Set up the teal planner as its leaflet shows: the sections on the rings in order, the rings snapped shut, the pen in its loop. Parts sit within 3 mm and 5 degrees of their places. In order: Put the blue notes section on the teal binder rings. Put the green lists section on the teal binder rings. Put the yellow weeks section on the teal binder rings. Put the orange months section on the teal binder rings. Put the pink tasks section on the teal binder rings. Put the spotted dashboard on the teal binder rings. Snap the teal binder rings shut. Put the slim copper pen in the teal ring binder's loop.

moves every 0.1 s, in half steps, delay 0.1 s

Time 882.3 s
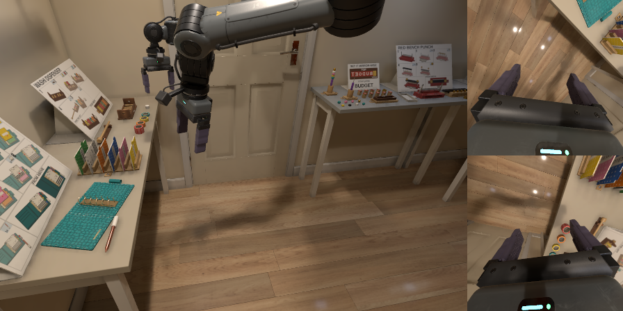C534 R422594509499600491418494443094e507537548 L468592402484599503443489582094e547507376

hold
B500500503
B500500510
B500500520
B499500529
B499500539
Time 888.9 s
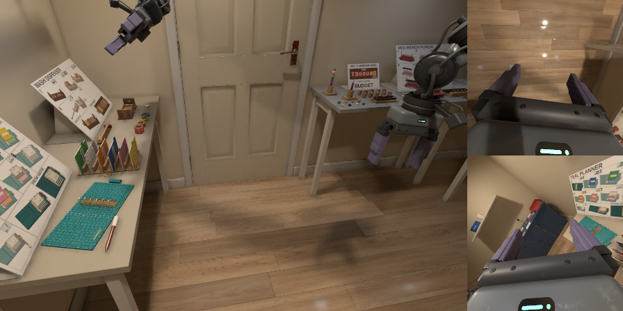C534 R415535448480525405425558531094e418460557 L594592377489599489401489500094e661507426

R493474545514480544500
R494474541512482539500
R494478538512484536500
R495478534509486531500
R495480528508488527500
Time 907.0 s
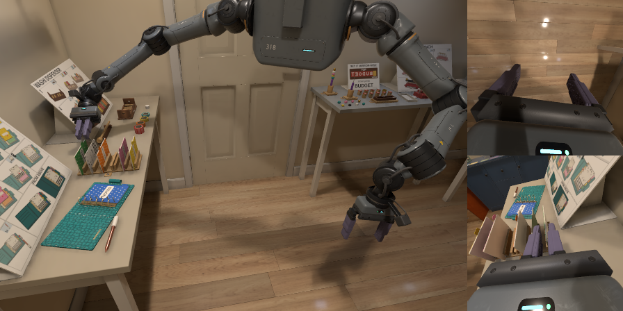C534 R357622458516542410401500483016e418551542 L594659377489599489401489500094e661574426

R503536500
R499522501
R497510500
hold
R500502500
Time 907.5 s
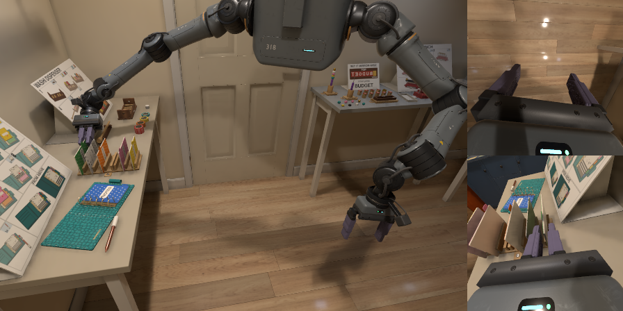C534 R357629458516542411402500482016e419557536 L594659377489599489401489500094e661574426

hold
hold
hold
R500500500500500500484
hold
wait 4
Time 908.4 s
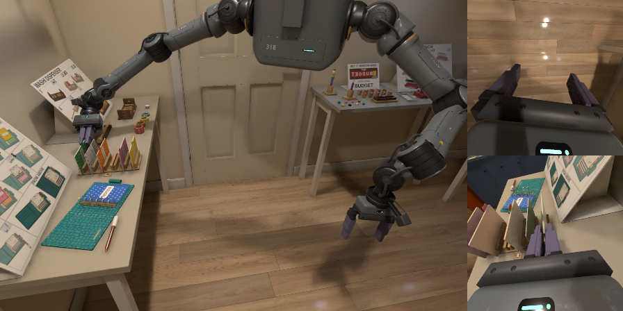C534 R357630458516542411402500482003e419557536 L594659377489599489401489500094e661574426

R500494500
R500484500
R499470501
R500456500
R501450499496506496500
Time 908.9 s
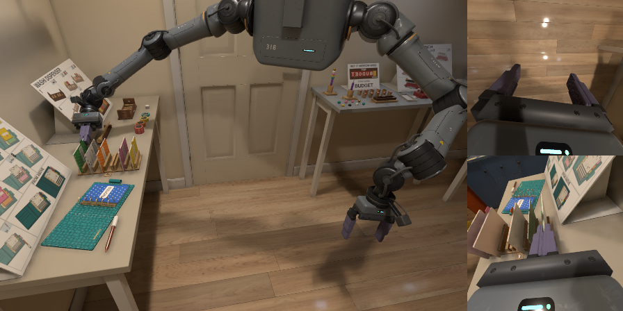C534 R357626458516542411402500483002e418554539 L594659377489599489401489500094e661574426

R501448493490518488500
R507450487485526483500
R509450481484528482500
R514452477483528481500
R516456474481528482500
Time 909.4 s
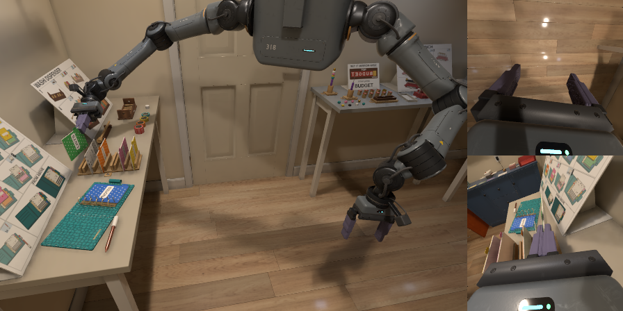C534 R359612455504533406401510499002e419547552 L594659377489599489401489500094e661574426

R523462473483528481500
R528468471481528479500
R530474468481528479500
R533478468484528479500
R536482465485528481500
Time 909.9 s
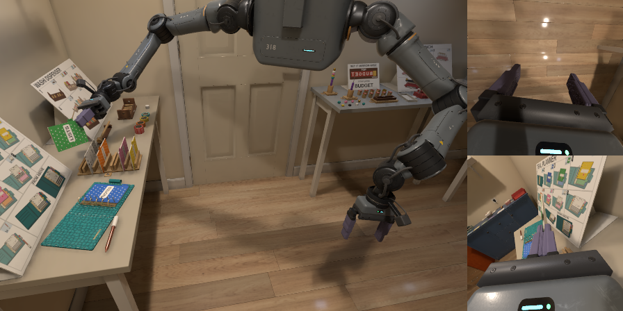C534 R365602447483518403407531522002e420542557 L594659377489599489401489500094e661574426

R537488464484528482500
R540494464483528481500
R543498464484526479500
R542504462484526479500
R540508461483528481500
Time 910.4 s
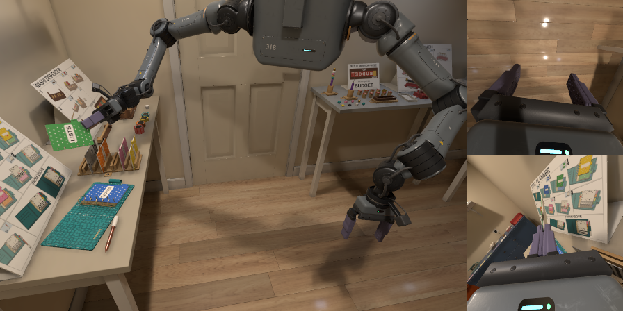C534 R376599438460509409424552539002e422548559 L594659377489599489401489500094e661574426

R542514462484528482500
R543518464485528481500
R542522465484528479500
R539528465483528481500
R539530465484528482500
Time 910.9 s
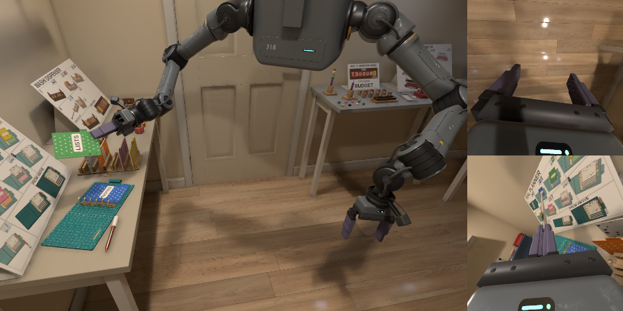C534 R387604427438506422448571547002e433575553 L594659377489599489401489500094e661574426

R537534467485528481500
R533538471484528479500
R530542474483528481500
R531542477484528482500
R529542478485528481500
